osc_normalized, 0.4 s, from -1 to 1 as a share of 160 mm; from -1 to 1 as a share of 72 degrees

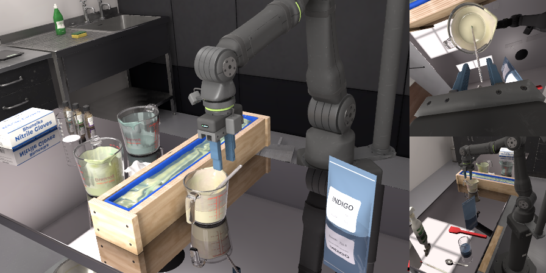R 426 302 174, -2 2 -100, -74 -67 0, 40. Camera 602 1174 656, -14 -89 -43, -98 19 -7

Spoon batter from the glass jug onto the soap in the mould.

[-0.034, 0.033, -0.159, 0.000, 0.000, 0.000, 0.27]
